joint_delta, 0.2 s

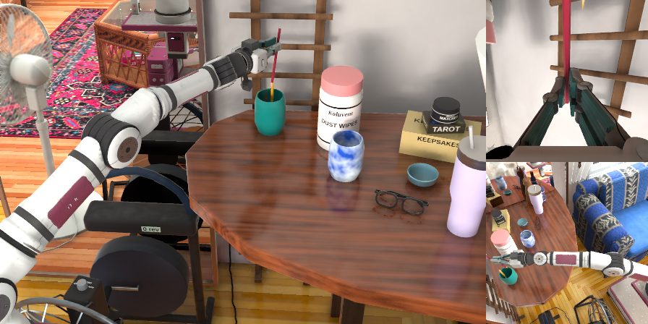R joints 35 61 3 34 53 4 -58, 1148 -519 270, 86 -49 -14, 49 87 -4, 6. Torso joints 274. Camera -397 -597 1058, 79 9 -61, 9 -100 -2

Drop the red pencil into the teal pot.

R560521715515421421400494
